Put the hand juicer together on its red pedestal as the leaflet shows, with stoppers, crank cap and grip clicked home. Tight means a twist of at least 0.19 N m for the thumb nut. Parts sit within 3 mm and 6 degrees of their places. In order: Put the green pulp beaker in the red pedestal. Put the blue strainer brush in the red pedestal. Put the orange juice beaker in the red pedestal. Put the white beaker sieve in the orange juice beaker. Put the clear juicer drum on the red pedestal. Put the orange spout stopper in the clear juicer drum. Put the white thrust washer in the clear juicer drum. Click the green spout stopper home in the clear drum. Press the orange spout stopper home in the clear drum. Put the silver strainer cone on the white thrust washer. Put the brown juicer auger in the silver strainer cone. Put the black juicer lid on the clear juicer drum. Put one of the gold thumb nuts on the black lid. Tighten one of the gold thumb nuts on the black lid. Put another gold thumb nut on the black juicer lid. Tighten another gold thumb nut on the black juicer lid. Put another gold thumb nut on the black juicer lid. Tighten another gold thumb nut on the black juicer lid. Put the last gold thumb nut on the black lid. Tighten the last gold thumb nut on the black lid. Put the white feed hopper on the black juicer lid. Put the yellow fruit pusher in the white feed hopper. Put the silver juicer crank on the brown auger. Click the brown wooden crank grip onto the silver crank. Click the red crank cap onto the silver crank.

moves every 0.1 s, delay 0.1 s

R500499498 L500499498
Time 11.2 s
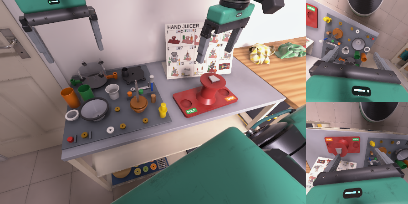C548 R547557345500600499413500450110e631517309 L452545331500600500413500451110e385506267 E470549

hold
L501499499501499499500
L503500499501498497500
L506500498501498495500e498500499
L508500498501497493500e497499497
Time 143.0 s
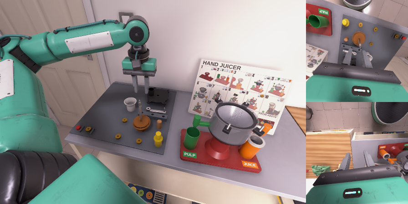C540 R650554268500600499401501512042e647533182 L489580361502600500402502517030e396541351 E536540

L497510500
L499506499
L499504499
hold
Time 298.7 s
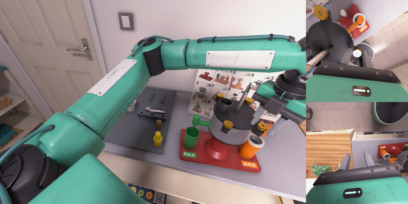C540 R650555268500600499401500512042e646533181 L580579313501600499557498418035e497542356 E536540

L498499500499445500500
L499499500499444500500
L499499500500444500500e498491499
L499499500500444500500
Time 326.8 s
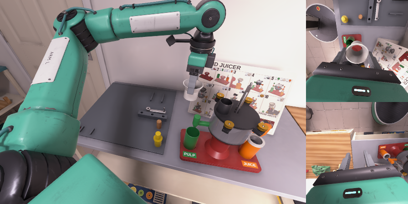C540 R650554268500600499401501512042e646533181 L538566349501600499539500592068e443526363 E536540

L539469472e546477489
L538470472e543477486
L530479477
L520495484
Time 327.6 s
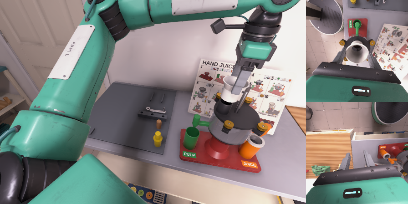C540 R650555268500600499401500512042e646533181 L560557333501600499537500593068e470516357 E536540

L499503500
hold
hold
hold
hold
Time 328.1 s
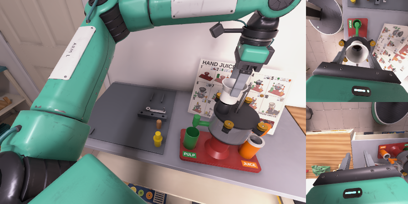C540 R650555268500600499401500512042e646533181 L560558333501600499537500593068e470516357 E536540

hold
L497499500
hold
L497499500
hold
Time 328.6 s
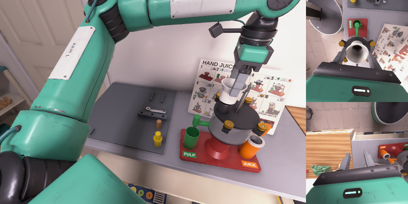C540 R650555268500600499401500512042e646533181 L560558334501600499537500593068e469516357 E536540

hold
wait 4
L499503499
L499507500501500499500
L499508500
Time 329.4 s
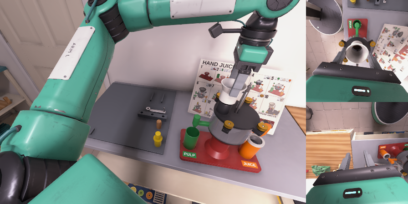C540 R650555268500600499401500512042e646533181 L560558334501600499537500593068e469517357 E536540

L499508499
L499511499
L498514500e501505502
L498515500e500505502
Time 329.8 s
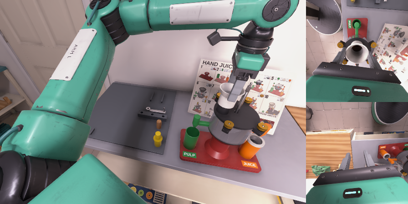C540 R650555268500600499401500512042e646533181 L560563334502600500537499593068e469519358 E536540

L498515500e501507503
L498512499
L498508500
L499503500
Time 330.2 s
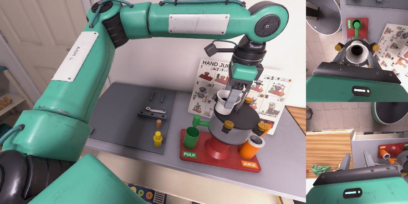C540 R650555268500600499401500512042e646533181 L560569334502600500537499593068e469521359 E536540

hold
hold
L499501500500500500515
hold
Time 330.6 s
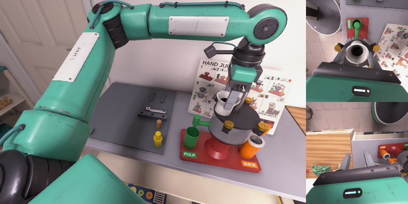C540 R650555268500600499401500512042e646533181 L560570334502600500537499593068e469521359 E536540

hold
hold
L498497499
L498488499
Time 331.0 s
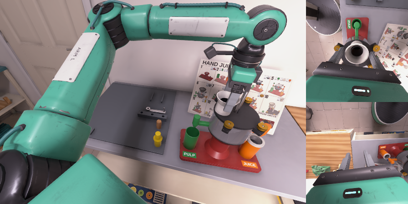C540 R650555268500600499401500512042e646533181 L560570334502600500537499593083e469521359 E536540

L496480500500499500500
L484481502500497500500
L470488503500495500500e473495502
L458506503500488500500e462501505
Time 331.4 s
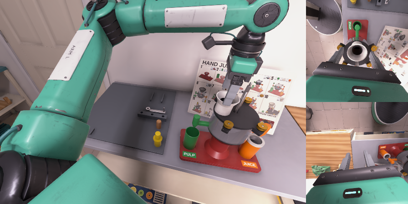C540 R650555268500600499401500512042e646533181 L553563334502600500533499594083e462518359 E536540

L452523503500482500500e456510507
L451531504500480500500e454515507
L451532504499479500500e453516504
L451532503499479500500
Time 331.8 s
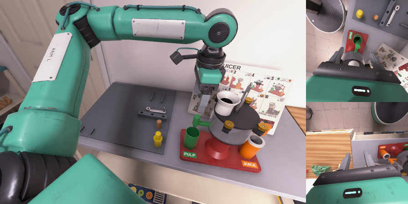C540 R650555268500600499401500512042e646533181 L536574336502600501508499600083e447522361 E536540

L450533503499479500500
L453534502499481501500
L457537502500485501500
L466541502500492500500e467523496
